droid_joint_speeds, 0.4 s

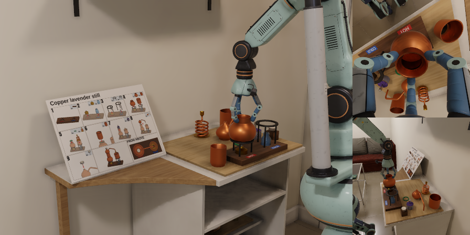R joints -13 -1 129 -2 44 -17, 312 77 173, -1 0 -100, 85 53 0, 54, tips 0 -35 146, 31 18 146, -30 17 147. Torso joints 256. Base. Camera -761 1359 640, 72 -64 -27, -66 -75 0

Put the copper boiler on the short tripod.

[0.01, 0.01, 0.01, 0.00, -0.02, -0.01, 0.72, 0.000, 0.000, 0.000, 0.000, 0.000, 0.000, 0.000, 0.000, 0.000, 0.000, 0.000, 0.000, 0.000]
